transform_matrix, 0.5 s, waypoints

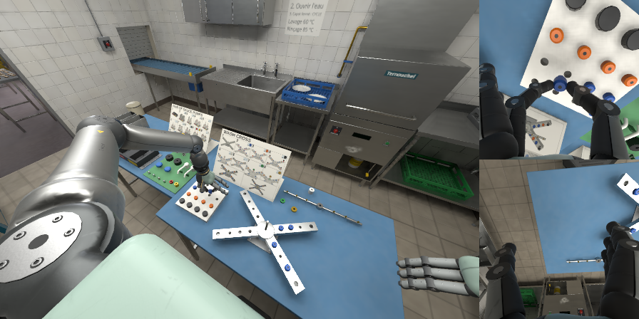R 397 -322 336, 0 0 -100, 0 100 0, 126, tips 0 -75 145, 23 74 147, 0 74 147, -23 74 147. L 485 436 80, 4 -7 -100, -43 90 -8, 17, tips 0 19 144, 23 -91 138, 0 -15 146, -23 -91 138. Base. Head 30 43. Camera 126 43 788, 63 37 -69, 50 -86 0
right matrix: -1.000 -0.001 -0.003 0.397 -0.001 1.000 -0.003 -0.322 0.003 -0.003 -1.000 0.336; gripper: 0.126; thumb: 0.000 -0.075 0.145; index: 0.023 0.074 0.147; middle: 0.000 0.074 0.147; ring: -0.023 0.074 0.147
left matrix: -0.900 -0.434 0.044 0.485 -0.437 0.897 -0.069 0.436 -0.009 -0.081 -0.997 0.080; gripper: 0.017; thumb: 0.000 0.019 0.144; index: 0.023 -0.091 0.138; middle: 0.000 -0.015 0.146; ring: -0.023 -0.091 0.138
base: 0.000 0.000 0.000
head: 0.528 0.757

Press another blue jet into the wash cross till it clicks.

right matrix: -1.000 -0.002 -0.003 0.397 -0.002 1.000 -0.003 -0.322 0.003 -0.003 -1.000 0.335
left matrix: -0.900 -0.433 0.039 0.486 -0.435 0.898 -0.069 0.299 -0.005 -0.079 -0.997 0.105; gripper: 0.002; thumb: 0.000 0.010 0.141; index: 0.023 -0.084 0.142; middle: 0.000 -0.001 0.140; ring: -0.023 -0.078 0.145
